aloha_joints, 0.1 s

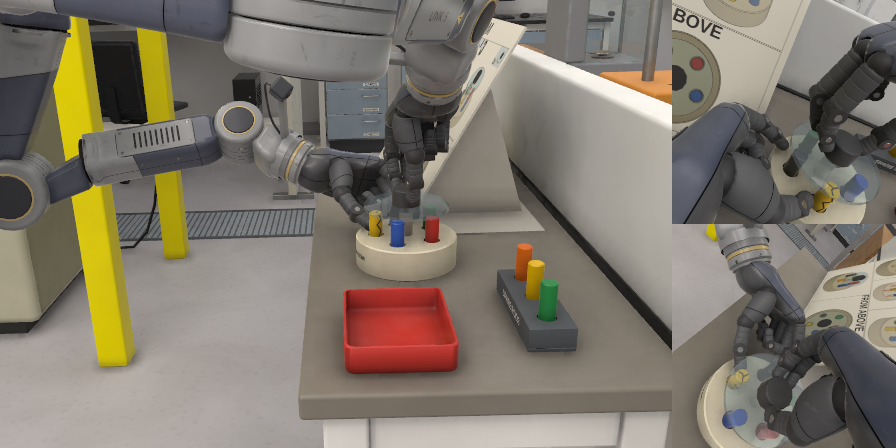R joints 22 81 -93 76 106 -55 -44, 496 29 94, 2 0 -100, 1 100 0, 26, tips 15 27 124, 24 69 125, 6 67 125, -10 42 56, -22 42 51. L joints 14 -10 -12 106 42 -41 20, 482 74 43, 32 -80 -52, -94 -34 -5, 31, tips 20 -15 124, 18 -80 126, 6 -44 72, -9 -41 65, -21 -40 58. Torso joints 651. Base. Camera 301 -734 332, 13 93 -34, 99 -15 -3
[0.237, -0.168, -0.215, 1.850, 0.726, -0.716, 0.346, 0.33, 0.020, -0.015, 0.124, 0.018, -0.080, 0.126, 0.006, -0.044, 0.072, -0.009, -0.041, 0.065, -0.021, -0.040, 0.058, 0.383, 1.414, -1.624, 1.326, 1.849, -0.964, -0.768, 0.27, 0.015, 0.027, 0.124, 0.024, 0.069, 0.125, 0.006, 0.067, 0.125, -0.010, 0.042, 0.056, -0.022, 0.042, 0.051, 0.651, 0.000, 0.000, 0.000]

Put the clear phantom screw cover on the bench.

[0.236, -0.169, -0.218, 1.834, 0.711, -0.719, 0.353, 0.38, 0.015, -0.011, 0.125, 0.015, -0.082, 0.126, 0.006, -0.044, 0.072, -0.009, -0.041, 0.064, -0.021, -0.040, 0.059, 0.247, 1.369, -1.508, 1.071, 1.972, -1.291, -1.254, 0.11, 0.017, 0.039, 0.121, 0.022, 0.059, 0.123, 0.006, 0.062, 0.123, -0.011, 0.043, 0.056, -0.021, 0.042, 0.051, 0.651, 0.000, 0.000, 0.000]
